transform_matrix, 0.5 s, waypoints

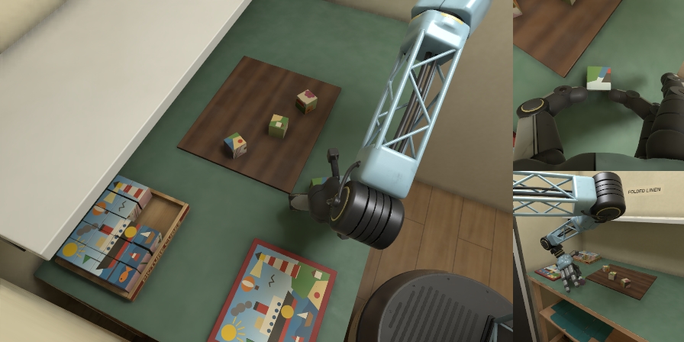R 568 51 32, 34 -45 -83, -76 -64 4, 33, tips 0 -30 158, 30 110 168, 0 27 160, -30 112 168. Camera 482 459 738, 29 -45 -84, -83 -56 1
matrix: 0.552 -0.763 0.336 0.568 -0.617 -0.645 -0.451 0.051 0.561 0.042 -0.827 0.032; gripper: 0.033; thumb: 0.000 -0.030 0.158; index: 0.030 0.110 0.168; middle: 0.000 0.027 0.160; ring: -0.030 0.112 0.168

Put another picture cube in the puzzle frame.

matrix: 0.296 -0.953 0.061 0.571 -0.909 -0.301 -0.290 0.049 0.294 0.030 -0.955 0.061; gripper: 0.041; thumb: 0.000 -0.034 0.158; index: 0.030 0.124 0.158; middle: 0.000 0.031 0.160; ring: -0.030 0.124 0.158
